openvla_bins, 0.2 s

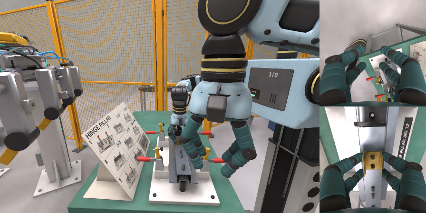R 96 155 705, 4 96 29, 100 -2 -6, 29, tips 18 -22 130, 19 23 131, -19 22 131, -19 -23 130. L 92 88 252, 2 96 30, -91 -11 40, 26, tips 19 22 131, 19 -21 131, -19 -21 131, -19 21 131. Base. Camera 487, -2 -96 -29

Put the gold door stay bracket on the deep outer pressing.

128 129 128 128 128 128 42 128 105 139 128 162 152 128 163 151 128 94 151 128 128 128 128 128 128 61 128 128 128 128 128 128 128 128 128 128 128 128 128 128 128
